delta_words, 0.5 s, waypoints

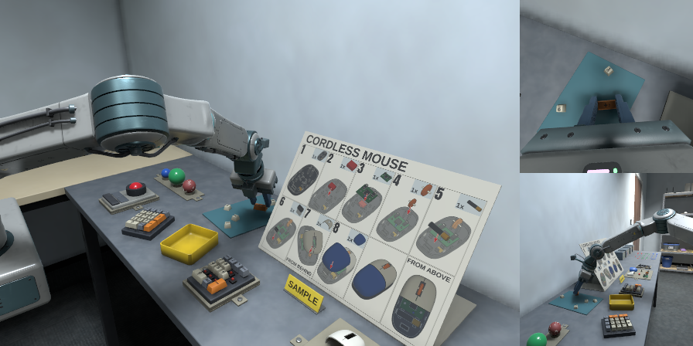R 0 457 915, 18 87 46, 93 0 -36, 33. Camera 505, 0 38 93, 100 1 0

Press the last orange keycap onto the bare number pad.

R left 3 up 13 near 7 cw 3 close 1
